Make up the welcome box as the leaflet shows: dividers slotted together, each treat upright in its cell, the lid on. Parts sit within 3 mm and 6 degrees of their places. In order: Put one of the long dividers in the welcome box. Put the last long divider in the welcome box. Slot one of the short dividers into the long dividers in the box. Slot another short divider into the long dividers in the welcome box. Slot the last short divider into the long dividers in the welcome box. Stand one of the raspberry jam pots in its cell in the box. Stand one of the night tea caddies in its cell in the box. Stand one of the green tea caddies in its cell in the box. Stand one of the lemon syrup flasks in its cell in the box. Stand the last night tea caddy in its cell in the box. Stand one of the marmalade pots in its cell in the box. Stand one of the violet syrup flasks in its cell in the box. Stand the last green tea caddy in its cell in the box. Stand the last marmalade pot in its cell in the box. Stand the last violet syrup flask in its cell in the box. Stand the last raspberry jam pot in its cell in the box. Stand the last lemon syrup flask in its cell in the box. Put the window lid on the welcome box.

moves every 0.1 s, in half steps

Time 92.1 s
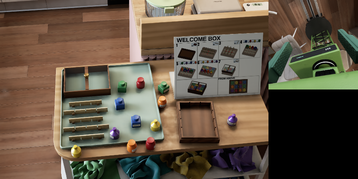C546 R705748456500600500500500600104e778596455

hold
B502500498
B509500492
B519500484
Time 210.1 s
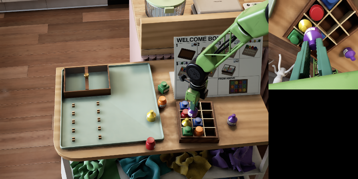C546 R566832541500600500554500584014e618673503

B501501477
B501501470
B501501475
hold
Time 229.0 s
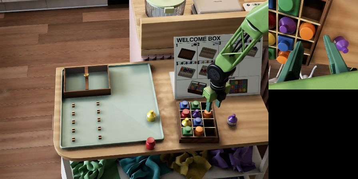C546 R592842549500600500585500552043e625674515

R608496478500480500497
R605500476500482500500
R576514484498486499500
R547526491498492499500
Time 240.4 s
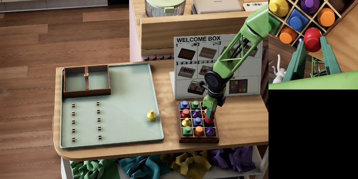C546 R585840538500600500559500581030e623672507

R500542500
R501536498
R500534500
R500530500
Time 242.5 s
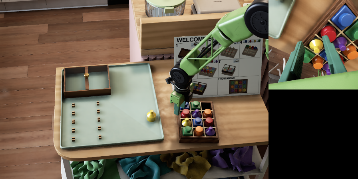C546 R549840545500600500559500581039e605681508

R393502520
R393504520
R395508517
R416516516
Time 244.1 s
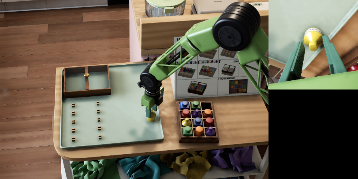C546 R521852550500600500559500581039e584699514

R500500500500500500461
hold
hold
hold
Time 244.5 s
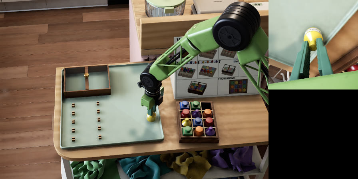C546 R522852550500600500559500581015e584699514

hold
hold
hold
hold
R500468500
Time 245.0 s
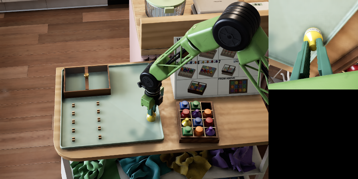C546 R522852550500600500559500581014e584699514

R503438502
R520418503
R539422508
R566438513
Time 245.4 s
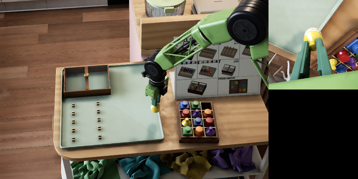C546 R527835551500600500559500581014e594690510

R585458518
R595478521
R599488519
R599496519
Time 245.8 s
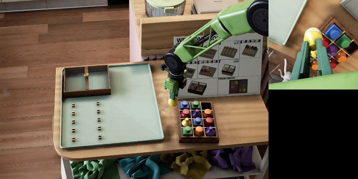C546 R548831555499600500559500581014e608681511

R598498521
R598498521
R599502519
R599504519
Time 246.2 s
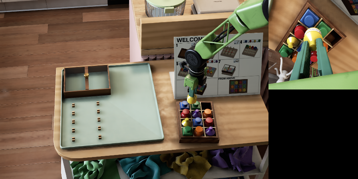C546 R569831560499600500559500581014e620676513

R596508520
R580514517
R559520513
R531514506
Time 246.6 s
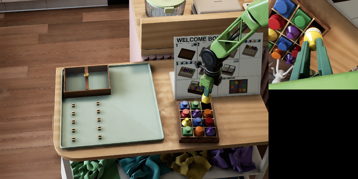C546 R585835563500600500559500581014e627674517

R510506503
hold
hold
R500522500
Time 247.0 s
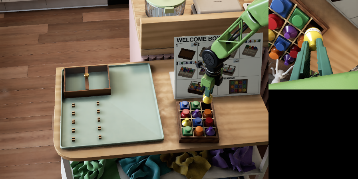C546 R585835563500600500559500581014e628674518

R500544500
R499550502
R501542498
R501536498
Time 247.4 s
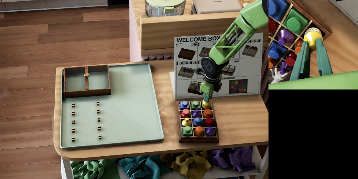C546 R585845563500600500559500581014e622679523

R500536500
R498530499
R500522500
R500512500
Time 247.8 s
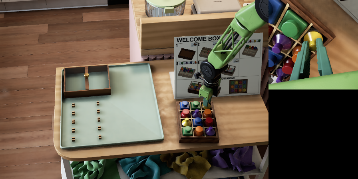C546 R585851563500600500559500581014e619683527

R500504500500500500514
R500500500500500500509
hold
hold
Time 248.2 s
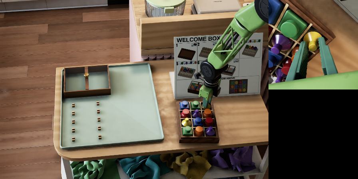C546 R585851563500600500559500581024e618683528

hold
hold
R496464502
R486434505500498500521
R456436514500492500500
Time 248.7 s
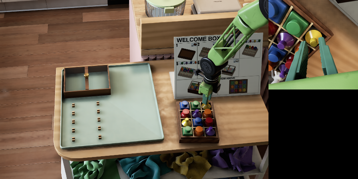C546 R584844563500600500558500581024e622679523

R418464530500486500500
R398486539500482500500
R394494539500480500500
R392502540500482500500
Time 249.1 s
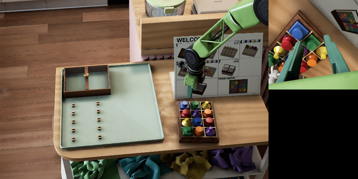C546 R565839571500600500548500588045e614683523

R392504540500482500500
R394500539502480501500
R392500540502482501500
R392502540502482501500
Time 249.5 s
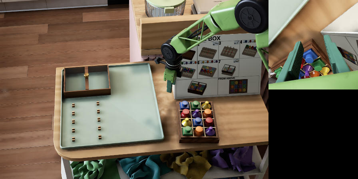C546 R544839578501600500537500593045e602692527

R392502540500482503500
R394500539500482503500
R394500539500480500500
R392502540500480500500
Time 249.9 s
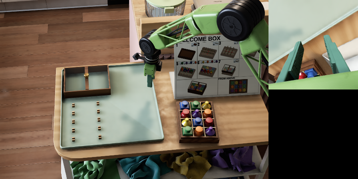C546 R521839587500600500524500597045e589704531

R392502540502482501500
R394502539502482501500
R394502539500482503500
R394502541500482503500
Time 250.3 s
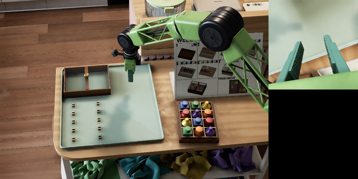C546 R498839595501600500509500600045e576720536

R394502541502482501500
R394504539502482501500
R398506537502482501500
R414508532502484501500
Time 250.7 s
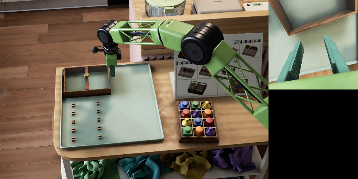C546 R473839604500600500494500600045e563742541

R433512527500488500500
R462510516
R485506506500498503500
hold
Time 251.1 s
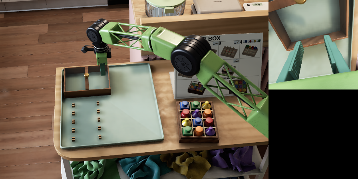C546 R463841608500600500489500599045e557756544

hold
hold
hold
R500498500
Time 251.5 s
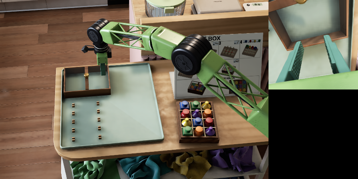C546 R463841608500600500488500599045e557755543

R499498502
hold
hold
hold
B503502500
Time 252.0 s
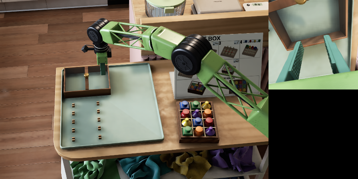C546 R463841608500600500488500599045e557755544

B512509500
B524520500
B533527500
B534527501
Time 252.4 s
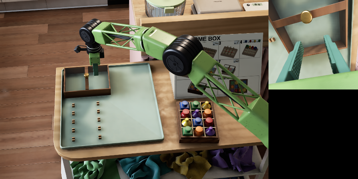C546 R452841607500600500488500599045e546755542

B526521500
B513511500
hold
hold
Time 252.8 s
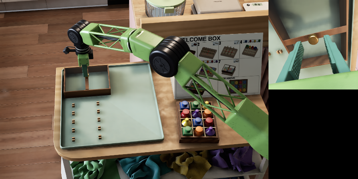C546 R443841606500600500488500599045e536755541

hold
hold
hold
hold
R498520499
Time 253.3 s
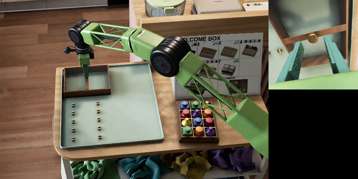C546 R443841606500600500488500599045e537755541

R498538499
R497544500
R498532499
R498518499
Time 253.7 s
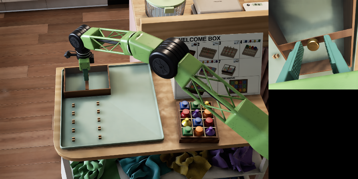C546 R443848606500600500488500599045e536758542

R500508500
hold
R500500500498500499460
R500500500498500499460
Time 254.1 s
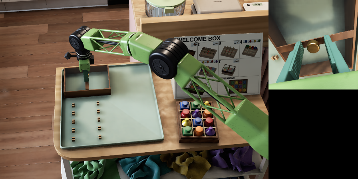C546 R443849605500600500488500599042e535759542

R500500500500500500460
hold
hold
hold
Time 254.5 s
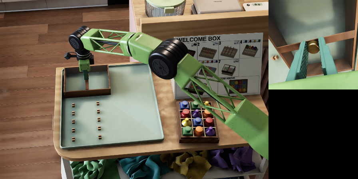C546 R443850605500600500488500599023e535759542

R500498500
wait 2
R500462500
R504428498500502500500
R521406486500508500500
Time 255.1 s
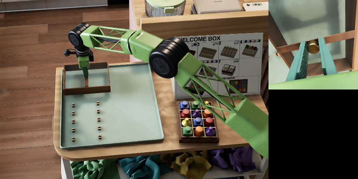C546 R443842605500600500489500599023e536756541

R539414472500516500500
R559434457500524500500
R574458448500528500500
R580480443498532499500
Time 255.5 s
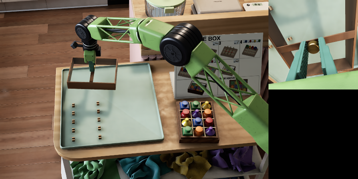C546 R454829597499600500505500600023e546732534

R588484439498534499500
R592492438500536497500
R593494436500536497500
R594496439498536499500
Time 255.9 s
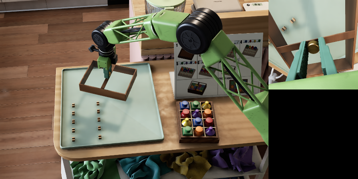C546 R474827584500600500532500595023e559711525

R595498440498538499500
R597498444500538500500
R596498446500536500500
R599496448498536499500
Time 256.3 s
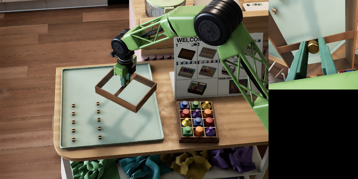C546 R492828573499600501554500584023e572696518

R599496451498538499500
R600496454498538499500
R603496456498536499500
R605498460498536499500
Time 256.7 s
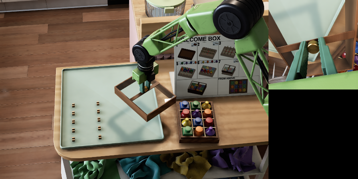C546 R513827562499600500576501566023e584684512

R605498463498536499500
R606498466500536497500
R606498469500536497500
R606498469500536500500
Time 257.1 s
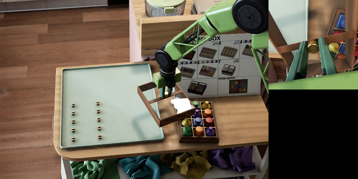C546 R539827553500600500592500539023e597675507

R607498470500538500500
R609500471498538499500
R606506471498536499500
R593516476498530499500
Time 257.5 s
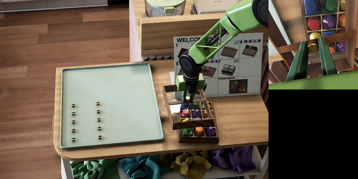C546 R562828547499600500599501512023e610669504

R573524481501524498500
R541522489501514498500
R517508495498506499500
hold
